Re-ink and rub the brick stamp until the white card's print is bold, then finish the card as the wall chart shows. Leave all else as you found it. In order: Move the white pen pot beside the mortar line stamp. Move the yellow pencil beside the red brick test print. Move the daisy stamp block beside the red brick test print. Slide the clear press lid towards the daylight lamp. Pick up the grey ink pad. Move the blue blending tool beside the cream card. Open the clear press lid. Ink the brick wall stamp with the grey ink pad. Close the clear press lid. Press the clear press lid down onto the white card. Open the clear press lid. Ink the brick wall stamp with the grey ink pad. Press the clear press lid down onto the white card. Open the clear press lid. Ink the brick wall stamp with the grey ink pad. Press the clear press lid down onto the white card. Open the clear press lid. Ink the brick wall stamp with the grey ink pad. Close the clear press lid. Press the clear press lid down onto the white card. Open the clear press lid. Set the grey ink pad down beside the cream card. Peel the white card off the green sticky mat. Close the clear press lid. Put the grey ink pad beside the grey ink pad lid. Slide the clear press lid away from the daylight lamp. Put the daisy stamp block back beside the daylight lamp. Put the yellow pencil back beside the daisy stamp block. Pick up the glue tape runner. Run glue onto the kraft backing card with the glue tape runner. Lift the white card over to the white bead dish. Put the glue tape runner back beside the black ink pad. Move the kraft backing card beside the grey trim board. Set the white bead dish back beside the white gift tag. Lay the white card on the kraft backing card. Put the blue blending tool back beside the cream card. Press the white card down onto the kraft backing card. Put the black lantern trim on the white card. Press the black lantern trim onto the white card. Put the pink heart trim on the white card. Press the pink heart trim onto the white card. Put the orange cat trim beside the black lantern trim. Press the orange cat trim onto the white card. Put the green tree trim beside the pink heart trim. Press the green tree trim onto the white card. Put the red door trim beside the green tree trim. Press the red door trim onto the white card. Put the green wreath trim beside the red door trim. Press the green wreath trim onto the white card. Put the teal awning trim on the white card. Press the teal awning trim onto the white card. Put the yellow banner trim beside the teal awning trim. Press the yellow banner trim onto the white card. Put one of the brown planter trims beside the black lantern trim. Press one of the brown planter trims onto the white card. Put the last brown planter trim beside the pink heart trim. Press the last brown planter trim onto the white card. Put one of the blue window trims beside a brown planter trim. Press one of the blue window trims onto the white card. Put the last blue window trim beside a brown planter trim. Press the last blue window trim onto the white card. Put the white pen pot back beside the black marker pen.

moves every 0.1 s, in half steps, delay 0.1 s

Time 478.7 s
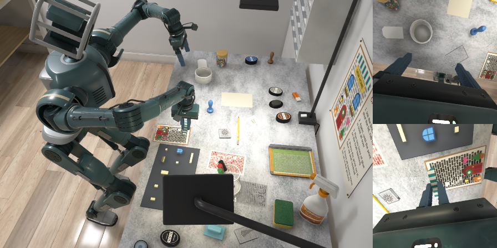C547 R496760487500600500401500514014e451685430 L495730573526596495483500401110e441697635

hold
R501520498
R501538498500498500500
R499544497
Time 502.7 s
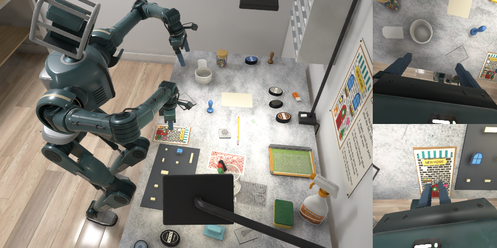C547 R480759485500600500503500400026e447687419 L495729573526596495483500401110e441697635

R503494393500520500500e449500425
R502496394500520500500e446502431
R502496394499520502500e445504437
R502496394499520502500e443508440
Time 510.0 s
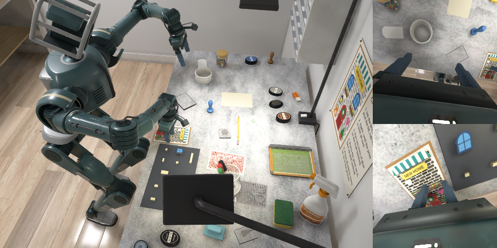C547 R478771483499600500465500406037e448692418 L495730573526596495483500401110e441697635

hold
R500494500
R500488500
R500484500
R500488500e497486501
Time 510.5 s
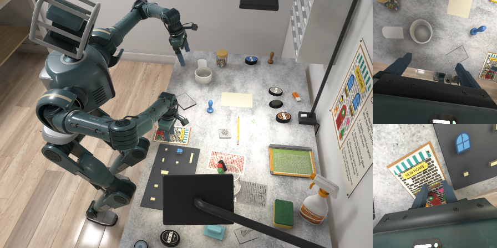C547 R478769483499600500465500406037e448691418 L495730573526596495483500401110e441697635

R500492500
hold
hold
R500500500500500500463
hold
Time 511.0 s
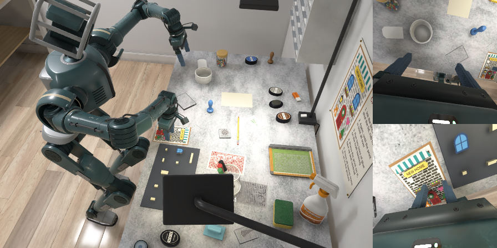C547 R478768483499600500465500406037e448690418 L495730573526596495483500401110e441697635

hold
hold
hold
hold
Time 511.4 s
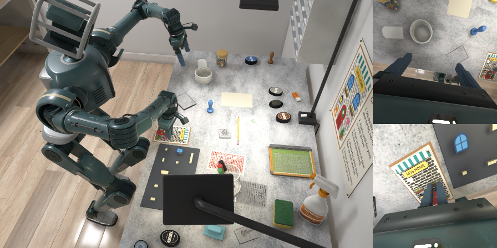C547 R478768483499600500465500406001e448690418 L495730573526596495483500401110e441697635

R500502500
R500508500
R500514500
R500516500
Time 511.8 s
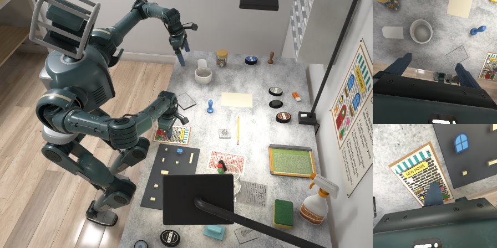C547 R478769483499600500465500406000e448691418 L495730573526596495483500401110e441697635

R500516500
hold
hold
hold
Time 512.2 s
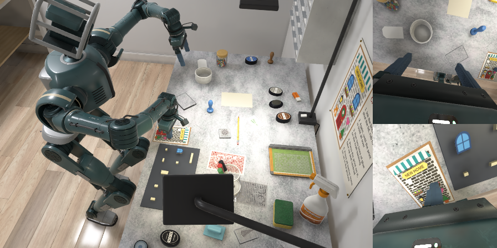C547 R478770483500600500465500406000e448691418 L495730573526596495483500401110e441697635

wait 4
R500488500
R501466498500500500540
R507444488500498500500
R515438472500494500500
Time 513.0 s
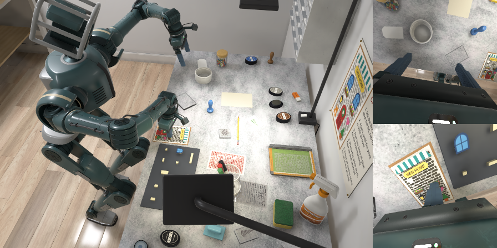C547 R478766483500600500465500406005e447688417 L496730573526596495483500401110e441697635

R527454449500488500500e474482468
R537474431500484500500e473492465
R539486426500484500500
R535490435500484500500
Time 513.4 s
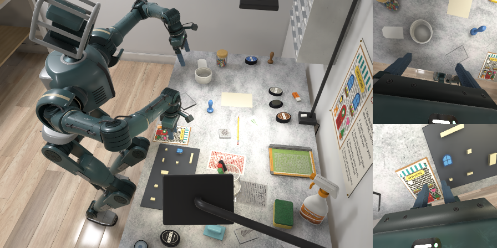C547 R484757471500600500474500404040e441687410 L495730573526596495483500401110e441697635

R527492449500488500500
R519496465500492500500
R509498482
R503500495
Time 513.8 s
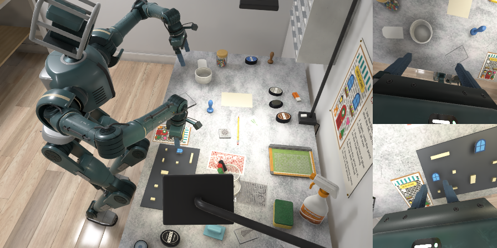C547 R490756462500600500481500402040e439688407 L495729573526596495483500401110e441697635

hold
R500500500
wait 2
R499520502500500500497
R497542501
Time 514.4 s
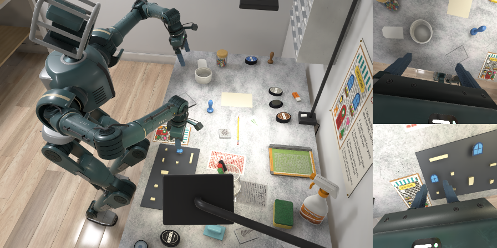C547 R490757462500600500481500402038e439689407 L495730573526596495483500401110e441697635

R497550501e509516505
R497542501
R499534502
R500530500
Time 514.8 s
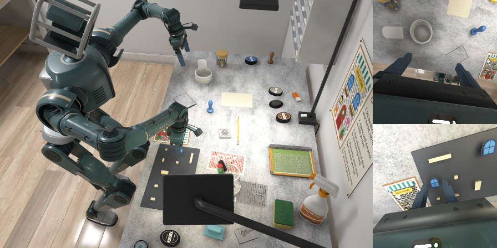C547 R489766462500600500481500402037e441692407 L495730573526596495483500401110e441697635

R500518500
hold
hold
R500500500500498500482
hold
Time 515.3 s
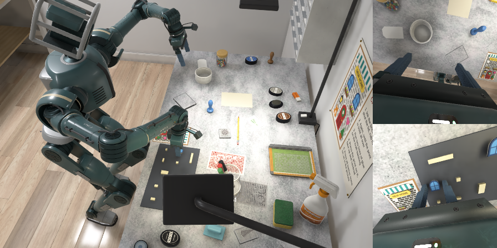C547 R489768462500600500481500402037e441693407 L495730573526596495483500401110e441697635

hold
hold
hold
hold
R500500500500500500495
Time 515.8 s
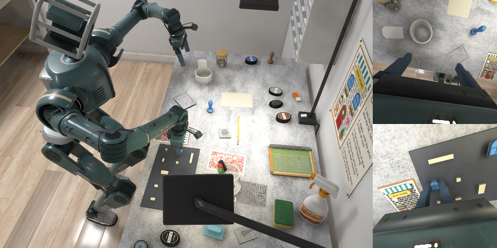C547 R489769462500600500482500402023e441693407 L495730573526596495483500401110e441697635

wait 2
R500472500
R500446504
R498440529
R494456558500498500500e517472532
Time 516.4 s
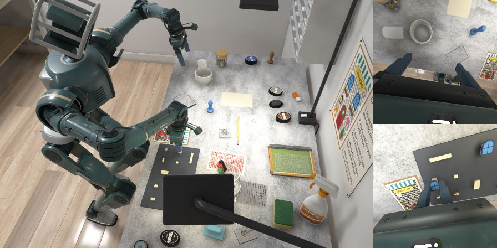C547 R489760464500600500482500402023e441690408 L495729573526596495483500401110e441697635

R490480583500496500500e532480551
R489500598500494500500e540492562
R488512600e541502567
R490512592500496500500e534502563
